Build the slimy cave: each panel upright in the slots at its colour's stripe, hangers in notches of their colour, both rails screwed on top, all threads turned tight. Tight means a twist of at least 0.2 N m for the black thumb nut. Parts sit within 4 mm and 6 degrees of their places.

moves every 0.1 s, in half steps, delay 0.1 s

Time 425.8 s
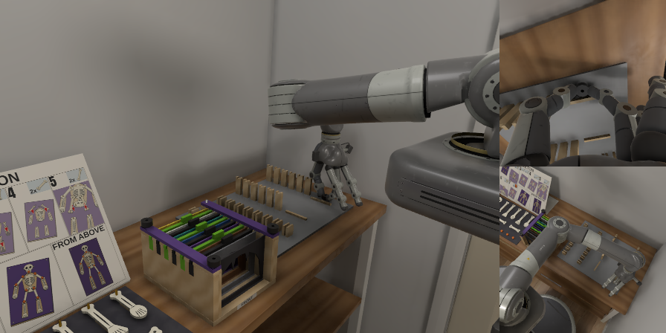C520 R568634550502600498553497415017t500478675i530614666m500518677r470613666e526545464

Ri500492505r500492505
Ri500492505
R500498500i500492505r500493504
R500478500i500492505
R500452500
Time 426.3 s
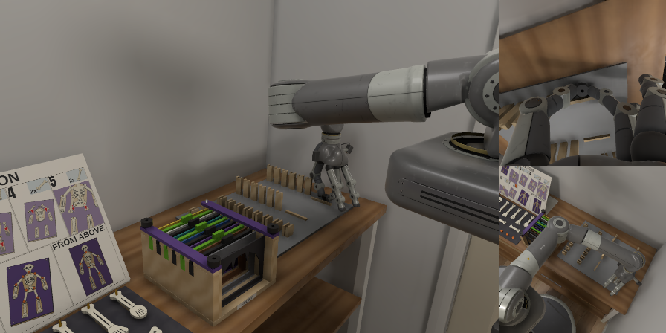C520 R568633550502600497553497415017t500478675i530602673m500518677r470603673e525544464

R500422500i500497501r500497501e491454501
R500404500e491444501
R500396500r500497501
R498396499498496499500i500497501r500496502
R491400490498482499500
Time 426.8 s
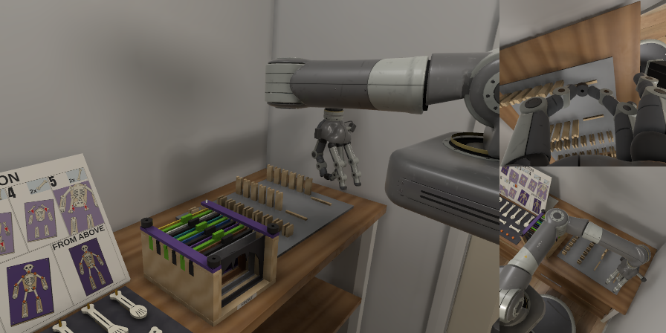C520 R568610549502600498553497415017t500478675i530598675m500518677r470598675e523527463

R480408485500462500500e489422477
R465428471498434499500e484424461
R455450464498412499500e481428449
R450470460500400500500e483434446
R449486457500398500500
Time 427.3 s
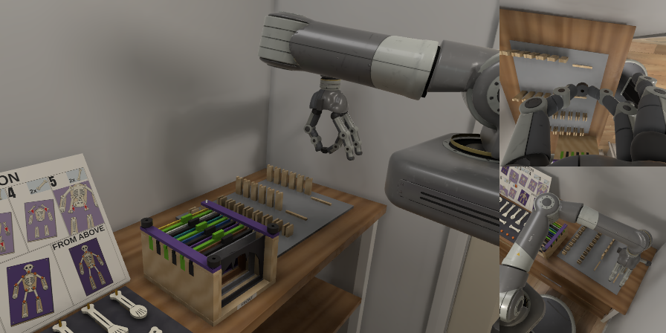C520 R559590542503600500594497467017t500478675i530595676m500518677r470595677e518507452

R449494457499400497500
R451500458499400497500
R450500460500400500500e500446451
R451500458500400500500e503448453
R451500458500400500500e508446456
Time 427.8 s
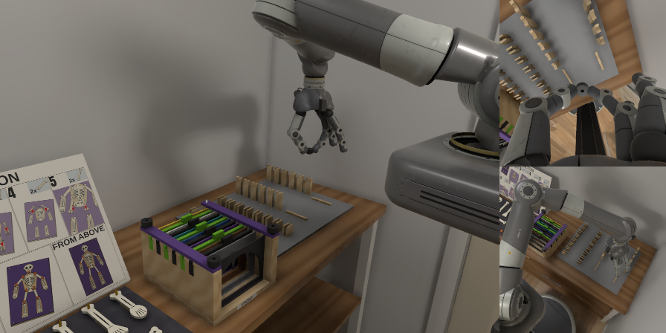C520 R547589531503600502586496550017t500478675i530595676m500518677r470595677e517491437

R451500458498400499500e513444460
R450498460498400499500e518442466
R451500458500400500500e523442470
R451500458500400500500e525444475
R451500458500400500500e528448480
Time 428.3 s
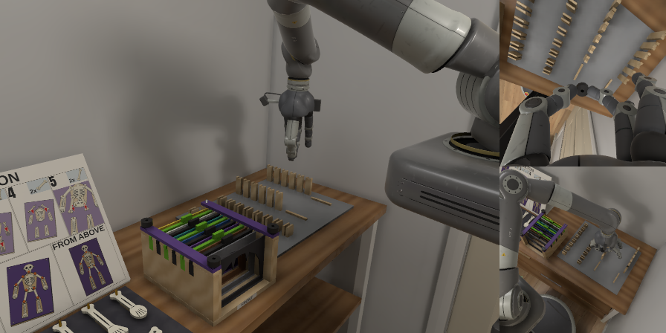C520 R531589518500600504498496600017t500478675i530595676m500518677r470595677e523475428

R452498461500400500500e530450487
R450500460500400500500e530454491
R450500460500400500500e531458496
R452500461501400498500e530462499
R452498461500400500500e528466503
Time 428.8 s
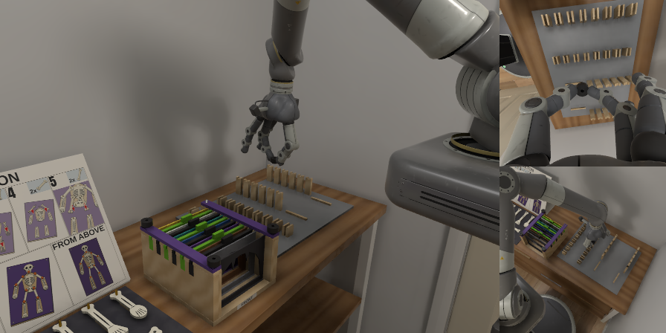C520 R519589508497600503423496563017t500478675i530595676m500518677r470595677e531463426

R450498460498400499500e526470505
R450500460500400500500e523476508
R450500460500400500500e520480509
R451500458500400500500e518484510
R450500460500400500500e516488510
